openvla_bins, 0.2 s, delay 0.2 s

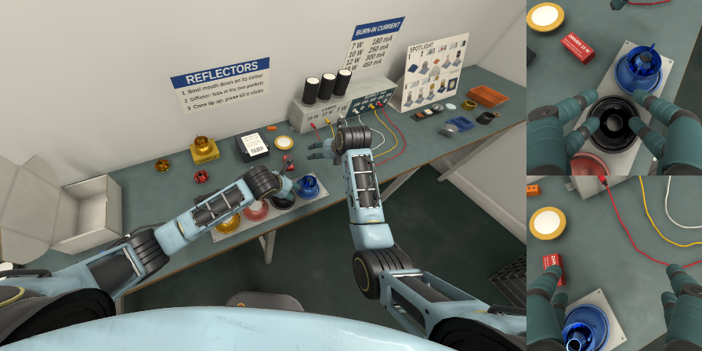R 236 -79 711, 5 6 100, 100 7 -5, 112, tips 19 -66 131, 19 66 131, -19 66 131, -19 -66 131. L 80 33 674, 39 7 92, 78 51 -37, 37, tips 19 28 131, 19 -26 131, -19 -25 130, -19 26 131. Base. Camera 1456, 0 -58 -82

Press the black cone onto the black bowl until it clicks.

128 128 128 128 128 128 255 128 128 128 128 128 128 128 128 128 128 128 128 129 131 132 128 128 128 91 128 128 128 128 128 128 128 128 128 128 128 128 128 128 128
